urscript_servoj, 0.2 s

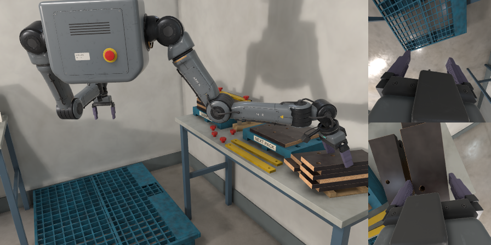R joints -3 27 110 69 -21 -73 -9, -51 -860 982, 8 -41 -91, -98 -20 0, 94. L joints 17 -1 -5 86 3 -102 2, 525 214 977, 0 0 -100, 0 -100 0, 94. Torso joints 612. Base. Camera -1071 -361 1501, 94 7 -34, 6 -100 -5
servoj([-0.0543, 0.4709, 1.9189, 1.1988, -0.3744, -1.2667, -0.1528]) # right
rq_move(0) # right
servoj([0.2883, -0.0124, -0.0821, 1.4967, 0.0554, -1.7853, 0.0281]) # left
rq_move(0) # left
set_torso([0.612])
set_base([0.000, 0.000, 0.0000])

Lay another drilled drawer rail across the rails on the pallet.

servoj([-0.0548, 0.4671, 1.9173, 1.1967, -0.3727, -1.2587, -0.1540]) # right
set_base([0.000, 0.000, -0.0003])
